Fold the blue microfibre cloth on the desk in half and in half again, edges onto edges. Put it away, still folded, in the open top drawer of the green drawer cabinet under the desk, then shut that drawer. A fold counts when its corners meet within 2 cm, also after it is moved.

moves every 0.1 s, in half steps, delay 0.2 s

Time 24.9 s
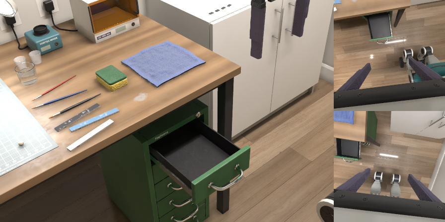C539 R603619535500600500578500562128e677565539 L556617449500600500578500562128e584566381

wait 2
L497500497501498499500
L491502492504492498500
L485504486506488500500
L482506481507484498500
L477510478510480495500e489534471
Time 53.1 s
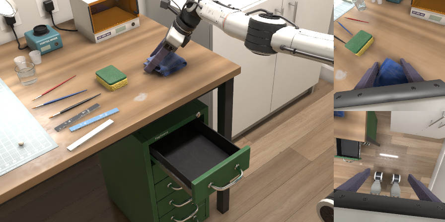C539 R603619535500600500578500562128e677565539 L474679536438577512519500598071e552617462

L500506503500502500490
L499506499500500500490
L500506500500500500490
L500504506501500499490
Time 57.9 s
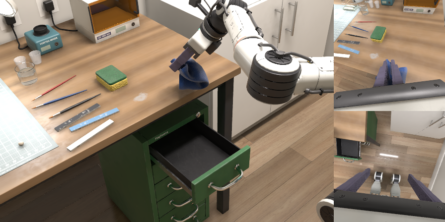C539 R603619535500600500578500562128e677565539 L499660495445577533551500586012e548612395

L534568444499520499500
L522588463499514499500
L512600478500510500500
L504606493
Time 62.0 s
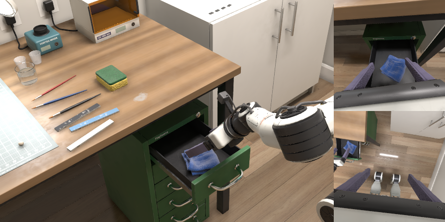C539 R603619535500600500578500562128e677565539 L516714471451573547569499573105e559623375

L560504433507504507460e558484445
L552516445506504505460e539484468
L537534461504504504460e508494494
L518554478503502506475e471508522
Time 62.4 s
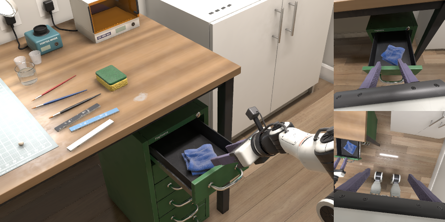C539 R603619535500600500578500562128e677565539 L530714456449568552571499571035e571619362

L507558490503502506500e452514542
L503550497504502504500e455512545
L503532500504502501500
hold
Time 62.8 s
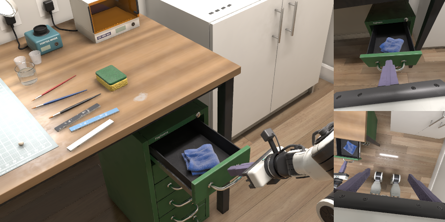C539 R603619535500600500578500562128e677565538 L534725451447565555572500569000e564622369

hold
hold
hold
hold
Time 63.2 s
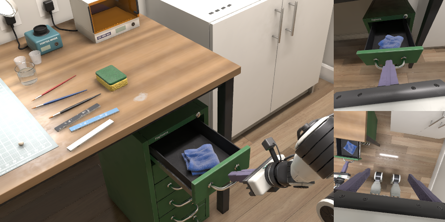C539 R603619535500600500578500562128e677565538 L534727451448564556572499569000e562622371

L493500507
L488500516
L478500526
L473500535
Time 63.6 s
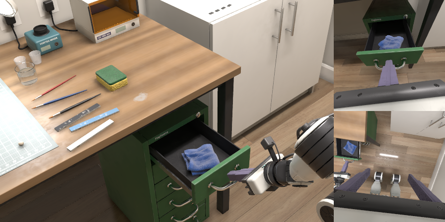C539 R603619535500600500578500562128e677565539 L532728453448564556573499569000e561623372

L464500543
L456500555
L450500565
L448500567e476518540
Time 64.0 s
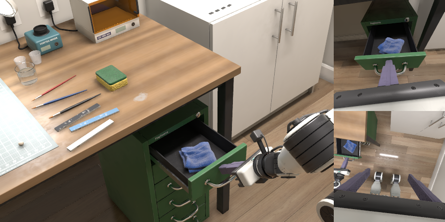C539 R603619535500600500578500562128e677565538 L525728462448564556572499569000e556625378

L448498567e479524543
L448498567
L448498567
L448498567
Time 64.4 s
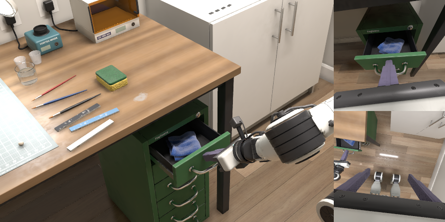C539 R603619535500600500578500562128e677565538 L514728476448565555572499569000e551629388

L451498561
L455498556
L463498545e486504544
L474498533
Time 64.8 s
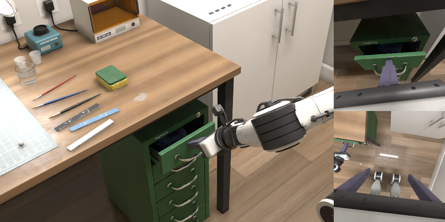C539 R603619535500600500578500562128e677565539 L503728490448565556573499569000e547632399

L479498525
L482498522
L486498517
L492500512
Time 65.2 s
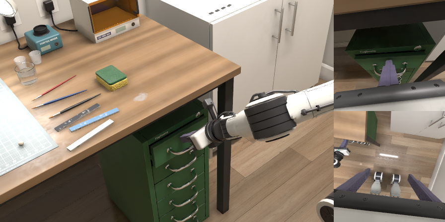C539 R603619535500600500578500562128e677565539 L498728496448564556573499569000e545632405

L497502506
L499502499
L507500487
L516500477
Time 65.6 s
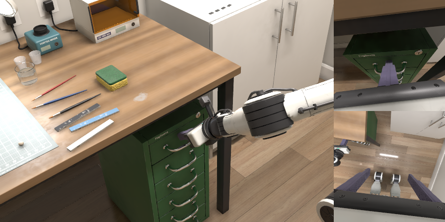C539 R603619535500600500578500562128e677565539 L497727498448564556572499569000e544633406

L529496467
L537492455500500500540
L542486446500500500540
L545482441500500500540
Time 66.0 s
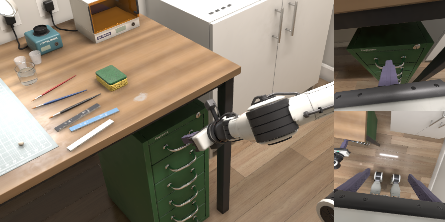C539 R603619535500600500578500562128e677565539 L503727491447564556572499569000e546632399

L548478441500500500540
L546478442500500500540
L541482451500502500540
L530486462500500500540
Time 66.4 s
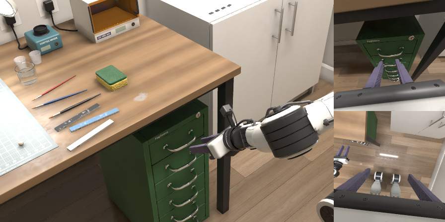C539 R603619535500600500578500562128e677565539 L513722478447564556572499569062e552627385

L516494480500500500540
L505498494500500500527
L500500500
hold
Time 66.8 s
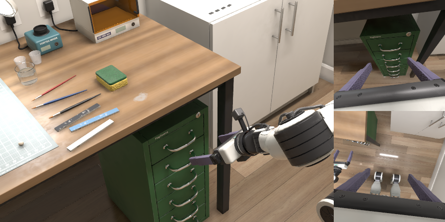C539 R603619535500600500578500562128e677565539 L517720472447564556572500569128e555625380

hold
hold
hold
hold
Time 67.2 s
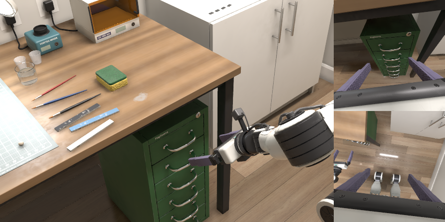C539 R603619535500600500578500562128e677565539 L517720472447564556572500569128e555625380

hold
hold
hold
hold
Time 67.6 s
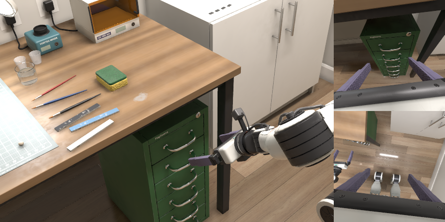C539 R603619535500600500578500562128e677565539 L517720472447564556572500569128e555625380

done
